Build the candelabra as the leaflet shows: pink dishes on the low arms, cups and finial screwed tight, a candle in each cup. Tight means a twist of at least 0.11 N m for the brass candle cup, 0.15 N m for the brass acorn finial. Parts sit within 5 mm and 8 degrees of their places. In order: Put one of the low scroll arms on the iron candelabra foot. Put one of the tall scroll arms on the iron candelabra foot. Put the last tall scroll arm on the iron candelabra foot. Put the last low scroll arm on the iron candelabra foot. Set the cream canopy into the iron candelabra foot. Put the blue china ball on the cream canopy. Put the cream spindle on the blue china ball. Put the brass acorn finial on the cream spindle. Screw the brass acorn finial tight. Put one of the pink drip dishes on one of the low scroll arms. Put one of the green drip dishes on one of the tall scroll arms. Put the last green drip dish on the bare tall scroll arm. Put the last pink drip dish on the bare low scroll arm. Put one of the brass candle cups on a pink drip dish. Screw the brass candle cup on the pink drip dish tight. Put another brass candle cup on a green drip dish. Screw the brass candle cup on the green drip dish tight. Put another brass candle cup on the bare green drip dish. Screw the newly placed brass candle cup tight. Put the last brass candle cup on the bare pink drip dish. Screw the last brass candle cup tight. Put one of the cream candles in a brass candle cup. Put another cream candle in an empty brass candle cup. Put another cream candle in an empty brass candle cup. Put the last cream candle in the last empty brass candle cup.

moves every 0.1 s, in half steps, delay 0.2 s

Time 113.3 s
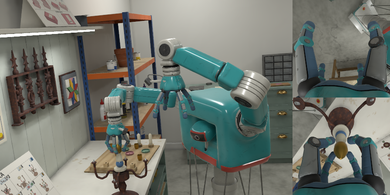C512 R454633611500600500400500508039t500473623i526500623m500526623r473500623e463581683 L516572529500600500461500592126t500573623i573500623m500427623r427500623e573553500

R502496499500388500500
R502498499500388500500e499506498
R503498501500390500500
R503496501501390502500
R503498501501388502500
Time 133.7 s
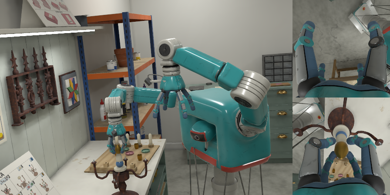C512 R455633611500600500428500570039t500474623i526500623m500526623r473500623e463581683 L516572529500600500461500592126t500573623i573500623m500427623r427500623e573553500

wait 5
R503470501t500494500i506500500m500506500r495500500
R503442505t500486500i514500500m500514500r486500500
R502420523t500486500i514500500m500514500
R505418547
R503464581m500505500
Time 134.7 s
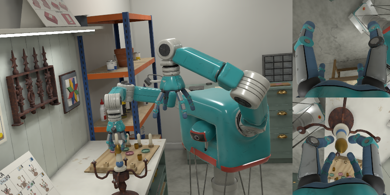C512 R454627611499600500428500570050t500468623i531500623m500531623r469500623e464578684 L516572529500600500461500592126t500573623i573500623m500427623r427500623e573553500

R502520610500498500500
R501548623
R501550623500498500500r499500500e526516619
R503550623502496499500
R505550622
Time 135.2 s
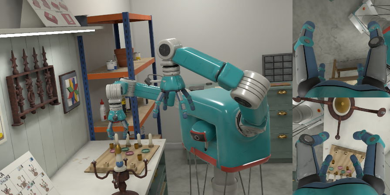C512 R455623634499600500428500569069t500458623i541500623m500541623r459500623e466577706 L516572529500600500461500592126t500573623i573500623m500427623r427500623e573553500

R502552621500498500500
R502552621500498500500
R502550621502496499500
R502550621
R502550621500496500500
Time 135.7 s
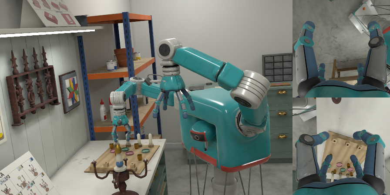C512 R455638667500600500426500567069t500458623i541500623m500541623r458500623e480581736 L516572529500600500461500592126t500573623i573500623m500427623r427500623e573553500

R502550621
R502550621500498500500
R502550621500498500500
R500550620501496502500
R500550620
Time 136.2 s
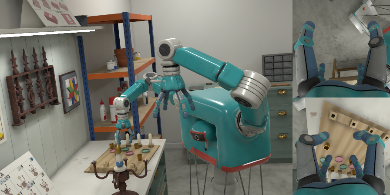C512 R455654704500600500424500565069t500458623i541500623m500541623r458500623e504577756 L516572529500600500461500592126t500573623i573500623m500427623r427500623e573553500

R501550622500498500500
R502550619500498500500
R502548615
R500548606502498499500
R500546573
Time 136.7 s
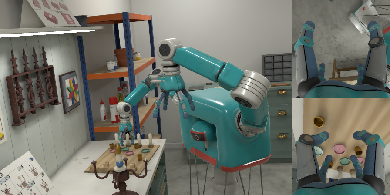C512 R455667734500600499423500563069t500458623i541500623m500541623r458500623e512575758 L516572529500600500461500592126t500573623i573500623m500427623r427500623e573553500

R501542535500498500500
R502526513
hold
hold
hold
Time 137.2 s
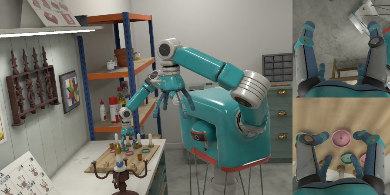C512 R455679750500600500422500562069t500458623i541500623m500541623r458500623e510578759 L516572529500600500461500592126t500573623i573500623m500427623r427500623e573553500

hold
hold
R499496498
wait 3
R500522500
R502544499t500504500i496500500m500496500r504500500
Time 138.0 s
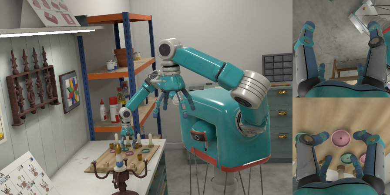C512 R455679750500600500422500562069t500458623i541500623m500541623r458500623e510578759 L516572529500600500461500592126t500573623i573500623m500427623r427500623e573553500

R501550502t500512500i488500500m500488500r512500500
R500542500r512500500
R503524501t500502500i496500500m500496500r505500500
Rt500505499i491500498m500491498r510500498
Rt500510497i485500496m500483495r516500495
